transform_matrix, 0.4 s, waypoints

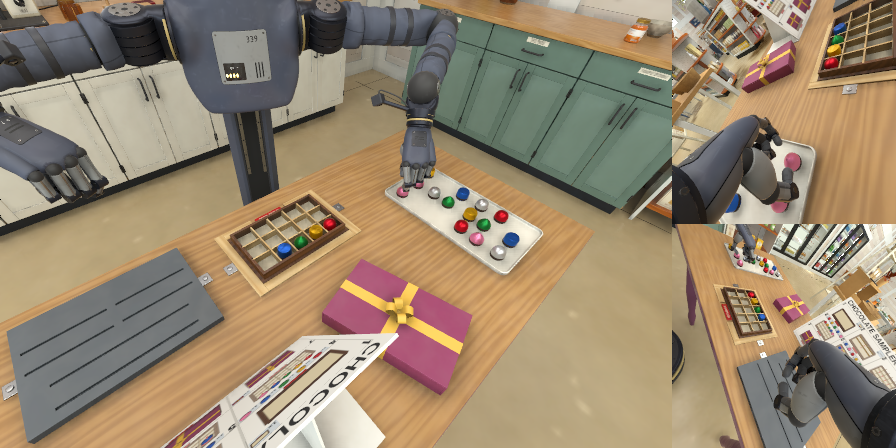R 500 -299 179, 0 0 -100, 50 87 0, 0, tips 17 35 107, 18 58 108, 7 43 74, -10 40 66, -21 39 60. L 444 314 26, 0 0 -100, -92 39 0, 22, tips 17 -21 107, 17 -73 108, 7 -43 74, -10 -40 66, -21 -39 60. Base. Camera 966 -67 515, -64 26 -72, 33 94 4
right matrix: -0.867 0.499 0.000 0.500 0.499 0.867 0.001 -0.299 0.001 0.001 -1.000 0.179; gripper: 0.000; thumb: 0.017 0.035 0.107; index: 0.018 0.058 0.108; middle: 0.007 0.043 0.074; ring: -0.010 0.040 0.066; little: -0.021 0.039 0.060
left matrix: -0.391 -0.920 -0.001 0.444 -0.920 0.391 -0.001 0.314 0.002 0.001 -1.000 0.026; gripper: 0.022; thumb: 0.017 -0.021 0.107; index: 0.017 -0.073 0.108; middle: 0.007 -0.043 0.074; ring: -0.010 -0.040 0.066; little: -0.021 -0.039 0.060
base: 0.000 0.000 0.000

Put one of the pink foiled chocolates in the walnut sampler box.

right matrix: -0.867 0.498 0.000 0.500 0.498 0.867 0.001 -0.300 0.001 0.001 -1.000 0.179; gripper: 0.001; middle: 0.006 0.044 0.074; ring: -0.010 0.040 0.065; little: -0.022 0.040 0.059
left matrix: -0.391 -0.920 -0.001 0.445 -0.920 0.391 0.000 0.315 0.000 0.001 -1.000 0.021
